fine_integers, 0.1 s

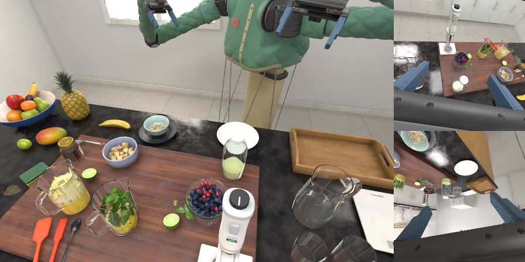R 556 -54 436, -10 73 -67, -95 -28 -16, 110. L 468 593 537, 73 29 -61, 42 -91 7, 110. Camera 968 926 718, -37 -64 -67, -86 51 -2
55568,-5436,43595,-19987,13877,7282,11000,46833,59327,53715,-26375,-6288,-13165,11000

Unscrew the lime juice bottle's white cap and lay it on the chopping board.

55534,-5419,43569,-19987,13877,7282,11000,46833,59327,53715,-26375,-6288,-13165,11000
